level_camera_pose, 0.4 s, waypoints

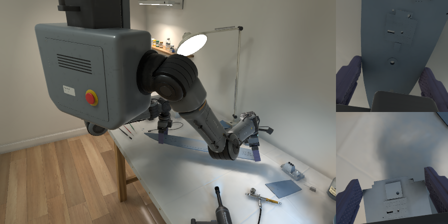R 502 671 912, 37 92 -10, -25 0 -97, 91. L 4 676 1039, 0 100 0, -24 0 -97, 86. Base. Camera 1496, 2 44 90, 100 -5 0
R626668478537592490475500403091 L501669510500600500476500403086 B500500500

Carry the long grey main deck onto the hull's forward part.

R612644494535593487465500406087 L492645539500600500465500406083
